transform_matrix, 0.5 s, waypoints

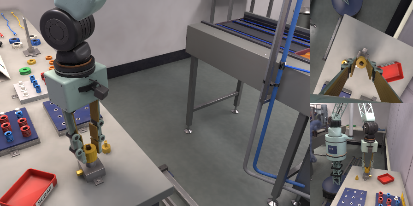R 614 532 87, 0 0 -100, -29 96 0, 39. Camera 37 687 601, 71 -45 -54, -54 -84 1
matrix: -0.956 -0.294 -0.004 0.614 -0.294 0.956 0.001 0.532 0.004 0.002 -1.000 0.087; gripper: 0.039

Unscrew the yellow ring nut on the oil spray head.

matrix: -0.983 -0.184 -0.004 0.614 -0.184 0.983 0.001 0.532 0.003 0.002 -1.000 0.090; gripper: 0.051
